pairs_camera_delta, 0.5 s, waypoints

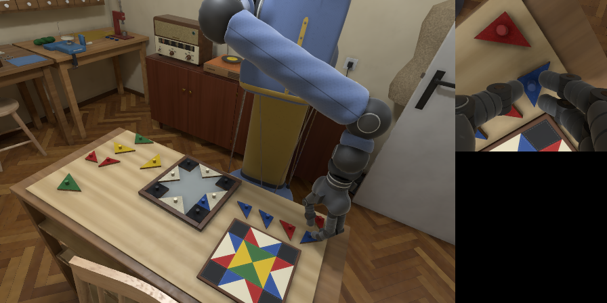R 260 221 744, -9 79 60, 40 58 -71, 16, tips 0 -20 177, 15 18 178, -15 19 178. Base. Camera 663, 9 -79 -60

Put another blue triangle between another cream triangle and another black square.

position x=-3 y=+19 z=+13 rotation rx=+0.1 ry=-0.2 rz=-0.1 grip=-10 thumb thumb_x=+0 thumb_y=+5 thumb_z=+0 index index_x=+0 index_y=-5 index_z=+0 middle middle_x=+0 middle_y=-5 middle_z=+0 | base forward=+0 left=+1 turn_left=+0.0
